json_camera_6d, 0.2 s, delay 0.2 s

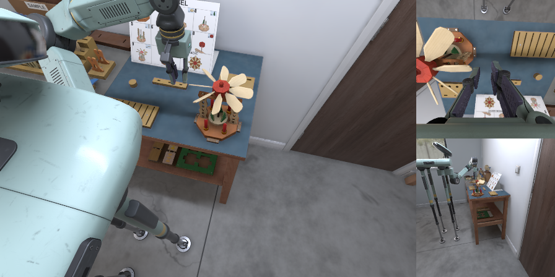R -93 -199 675, 0 51 86, -98 -18 10, 23. Base. Camera 1541, 0 -51 -86
{"arm": {"position": [-0.093, -0.199, 0.675], "rotation": [-0.208, 0.840, -0.501, -0.978, -0.180, 0.105], "gripper": 0.023}, "base": [0.000, 0.000, 0.000]}

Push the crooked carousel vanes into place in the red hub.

{"arm": {"position": [-0.088, -0.189, 0.690], "rotation": [-0.208, 0.840, -0.502, -0.978, -0.180, 0.105], "gripper": 0.023}, "base": [0.000, 0.000, 0.000]}
